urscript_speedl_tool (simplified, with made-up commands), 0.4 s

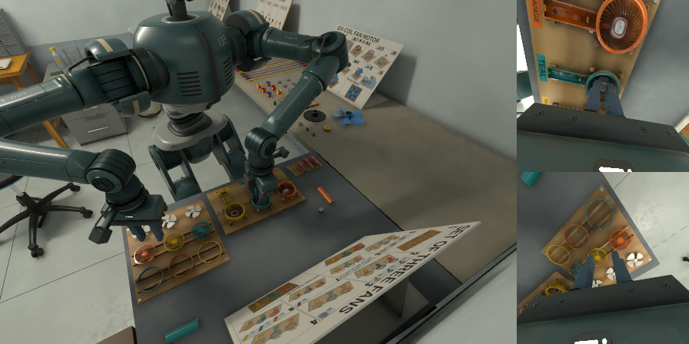R -261 500 311, 0 100 0, -100 0 0, 32. L -1 564 471, -1 100 0, 46 1 -89, 11. Base. Camera 592, -1 69 72, 100 2 0

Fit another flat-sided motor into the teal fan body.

right: speedl(in_tool([0.000, 0.000, 0.000, 0.00, 0.00, 0.00]), a=5)
right: rq_move(181)
left: speedl(in_tool([0.000, 0.000, 0.002, -0.02, -0.02, 0.00]), a=5)
left: rq_move(195)
set_base([0.000, 0.000, 0.000])
